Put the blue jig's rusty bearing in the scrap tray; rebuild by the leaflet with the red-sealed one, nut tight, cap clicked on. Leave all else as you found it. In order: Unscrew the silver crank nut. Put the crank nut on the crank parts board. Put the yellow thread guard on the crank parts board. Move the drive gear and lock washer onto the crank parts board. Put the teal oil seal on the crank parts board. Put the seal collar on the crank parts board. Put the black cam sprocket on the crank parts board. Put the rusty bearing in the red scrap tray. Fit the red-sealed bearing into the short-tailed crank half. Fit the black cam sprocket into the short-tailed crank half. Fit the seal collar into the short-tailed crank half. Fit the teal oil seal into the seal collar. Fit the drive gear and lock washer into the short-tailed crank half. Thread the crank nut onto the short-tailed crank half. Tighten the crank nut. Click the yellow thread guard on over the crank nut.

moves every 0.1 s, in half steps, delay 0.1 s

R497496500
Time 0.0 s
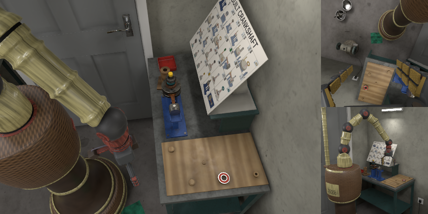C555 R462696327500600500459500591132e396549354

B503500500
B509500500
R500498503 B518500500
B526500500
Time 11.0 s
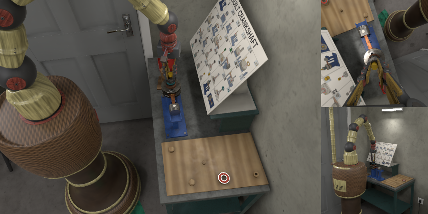C555 R498709443500600500400500502021e434560415

R496496495500392500500
R498496494500392500500
R499496496501394502500
R499496496501394502500
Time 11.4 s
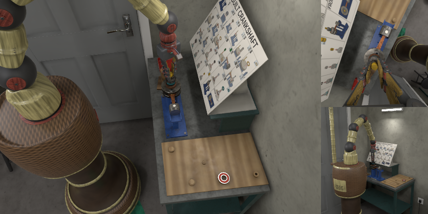C555 R498709443500600500427500432021e434560415

R499496496500394500500
R499496496500392500500
R499496496500392500500
R500496497500400500500
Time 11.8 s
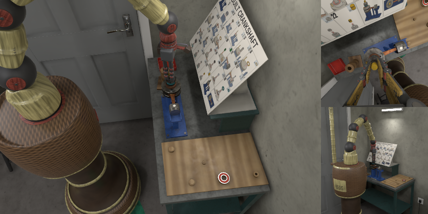C555 R498709443500600500486500401021e433560415

R500496497500436500500
hold
R499496498500496500500
hold
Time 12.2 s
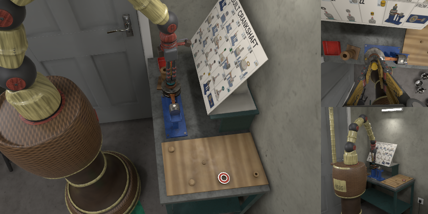C555 R498709443500600500524499403021e434560415

R499496498500500500511
hold
hold
hold
R497498497
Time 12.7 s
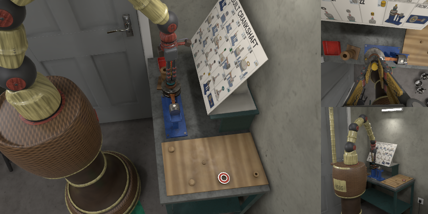C555 R498709443500600499524499403026e434560415

hold
R499498496500508500500
R499496496500544500500
R497496497500586500500
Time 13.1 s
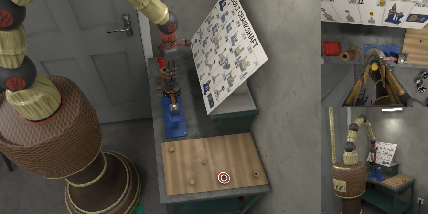C555 R498709443500600499519499402032e434560415

R497496497500608500500
R499498498500612500500
R499498498499612498500
R499498498499612498500
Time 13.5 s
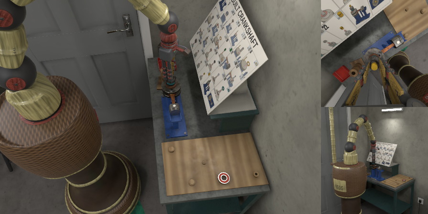C555 R498709443500600500446500416032e434560415

R497496497499612498500
R499496496502612499500
R497496497502612499500
R499496498500612500500
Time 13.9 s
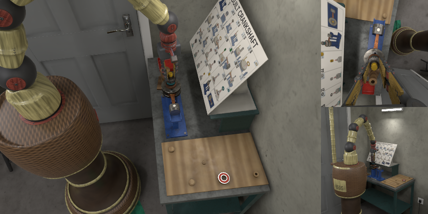C555 R498709442500600500402500481032e433560415

R499496498500612500500
R500498497500612500500
R499498496500612500500
R499496498499612498500
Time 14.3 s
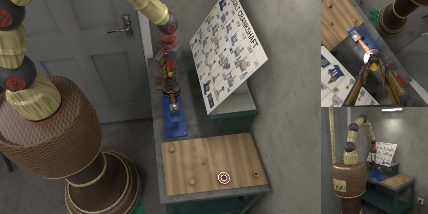C555 R498709442500600500418500557032e433560415

R499496498499612498500
R499496498500612500500
R499496496500612500500
R499496496500612500500
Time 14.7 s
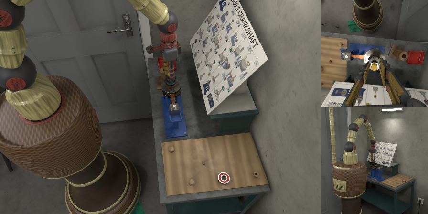C555 R498709443500600500485500599032e433561415

R497498497500612500500
R499498498500612500500
R499496498500612500500
R499496498499612498500
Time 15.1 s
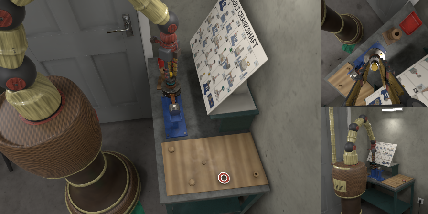C555 R498709443500600500568500573032e434561415

R497496497499612498500
R497498497499612498500
R497496497500612500500
R499496498502604499500
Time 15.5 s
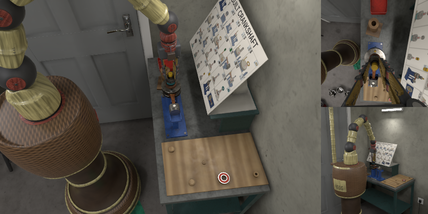C555 R498709443500600499600500501032e433561415

R500496497502566499500
R497498497500526500500
hold
hold
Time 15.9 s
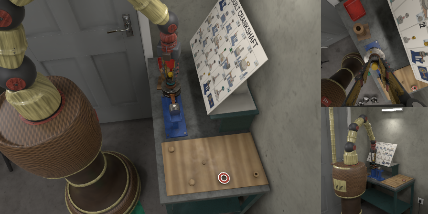C555 R498709442500600500596500472032e433561415

R500496497500500500485
hold
hold
hold
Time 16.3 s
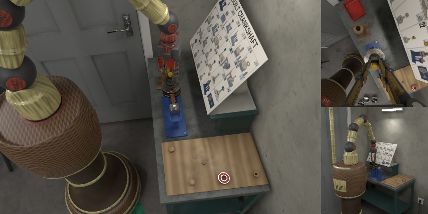C555 R498709442500600500596500471030e433561415

hold
hold
hold
R499496498500500500494
R497496497500492500500
